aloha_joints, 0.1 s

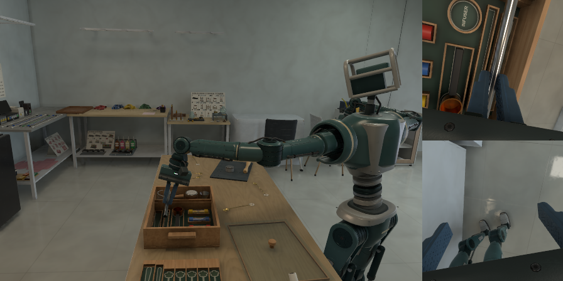R joints 100 89 -82 120 -82 92 -136, 372 -376 1164, 21 11 -97, -19 -97 -15, 110. L joints 56 90 -56 50 -105 79 113, 284 814 1083, 0 32 -95, 48 83 28, 11. Torso joints 501. Base. Camera -632 1269 1577, 79 -55 -25, -57 -82 2
[0.982, 1.576, -0.972, 0.876, -1.832, 1.377, 1.968, 0.10, 1.746, 1.552, -1.434, 2.100, -1.427, 1.598, -2.372, 1.00, 0.501, 0.000, 0.000, 0.000]

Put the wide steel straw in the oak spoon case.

[0.982, 1.574, -0.971, 0.873, -1.835, 1.375, 1.963, 0.00, 1.746, 1.552, -1.434, 2.100, -1.427, 1.598, -2.372, 1.00, 0.501, 0.000, 0.000, 0.000]
